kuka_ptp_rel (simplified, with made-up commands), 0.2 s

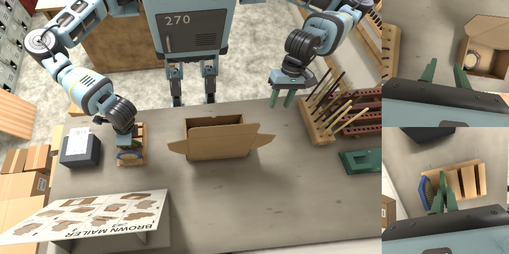R joints 96 43 -102 95 -102 85 -37, 480 -285 83, 0 -21 -98, -100 -2 0, 8. L joints 80 64 -66 125 71 -83 58, 438 276 195, 35 -10 -93, -2 -99 10, 40. Torso joints 503. Base. Camera 838 -39 840, -47 0 -89, 8 100 -4

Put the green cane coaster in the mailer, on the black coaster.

R: PTP_REL {A1 4.17, A2 0.94, A3 0.78, A4 3.18, A5 2.79, A6 1.90, A7 -1.47}
R: GRIP(6.3)
L: PTP_REL {A1 -0.31, A2 -0.06, A3 -0.21, A4 -0.20, A5 -0.13, A6 0.20, A7 -0.08}
SET_torso({t1 1.2})
